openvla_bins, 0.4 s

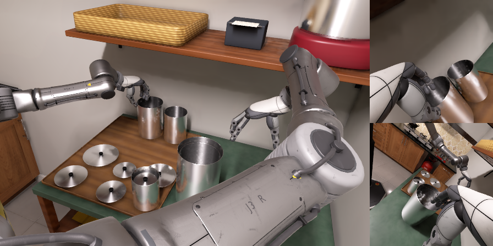R 202 53 761, -5 85 52, -93 -24 30, 104, tips 9 -10 133, 25 113 135, 6 113 135, -11 113 132. L -192 -98 1146, 15 71 69, -64 60 -48, 39, tips 14 -23 134, 25 -78 135, 6 -78 135, -11 -79 131. Base. Camera 733, 5 -85 -52

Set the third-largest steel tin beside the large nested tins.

128 128 128 128 128 128 255 128 128 128 128 128 128 128 128 128 128 128 128 128 136 133 129 128 128 87 129 126 128 128 130 128 128 130 128 128 131 128 128 128 128
